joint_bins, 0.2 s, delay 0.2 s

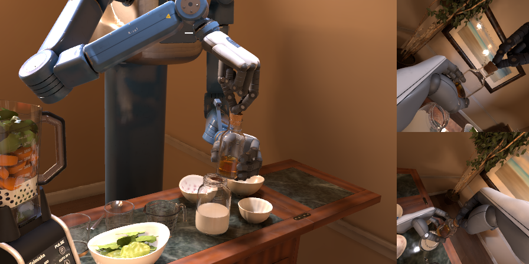R joints 41 40 -34 118 52 -84 16, 696 -173 1292, 1 1 -100, 84 55 2, 0, tips 22 62 175, 33 73 178, 8 69 176, -14 61 79, -32 60 72. L joints 4 2 -39 95 -63 -18 156, 697 -180 1150, 50 -87 -2, -87 -50 1, 52, tips 12 -29 176, 28 -102 179, 5 -101 179, -19 -101 173, -39 -66 145. Torso joints 693. Camera 1509 -935 1551, -75 59 -29, 60 79 6

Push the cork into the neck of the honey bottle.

128 128 128 128 128 128 128 0 128 128 128 128 128 128 128 128 128 128 128 128 128 128 128 128 128 128 128 128 128 128 69 128 128 128 128 128 128 128 128 128 128 128 128 128 128 128 128
